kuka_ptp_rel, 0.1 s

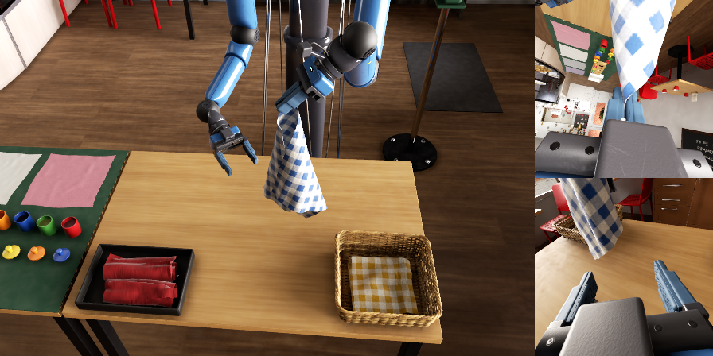R joints 13 -16 90 80 -53 -97, 466 -127 169, 71 64 -30, 67 -74 0, 80. L joints -4 31 110 46 -108 142, 585 23 496, 26 -71 -66, 94 35 0, 6. Torso joints 832. Base. Camera 1448 169 1156, -68 -15 -72, -18 98 -3

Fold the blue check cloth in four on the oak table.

L: GRIP(5.8)
